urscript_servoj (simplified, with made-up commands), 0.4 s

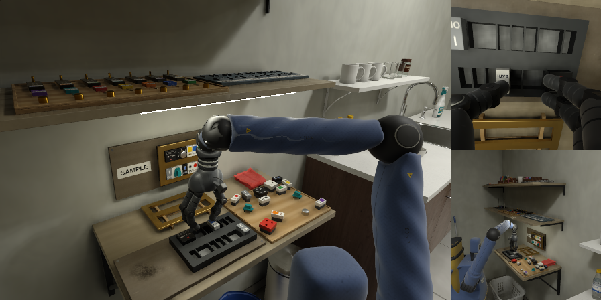R joints 154 9 -101 98 -70 64 70, 493 168 82, -4 8 -100, -46 89 9, 49, tips 0 -36 176, 15 35 178, -15 35 178. Torso joints 186. Base. Camera -209 233 602, 91 -17 -38, -17 -98 2
servoj([2.6796, 0.1517, -1.7624, 1.7141, -1.2279, 1.1128, 1.2275])
rq_move(173)
set_thumb([0.000, -0.036, 0.176])
set_index([0.015, 0.035, 0.178])
set_middle([-0.015, 0.035, 0.178])
set_torso([0.186])
set_base([0.000, 0.000, 0.0000])

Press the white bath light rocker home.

servoj([2.6534, 0.1600, -1.7440, 1.7397, -1.2173, 1.0835, 1.2581])
rq_move(172)
set_thumb([0.000, -0.037, 0.176])
set_index([0.015, 0.034, 0.178])
set_base([0.000, 0.000, 0.0001])
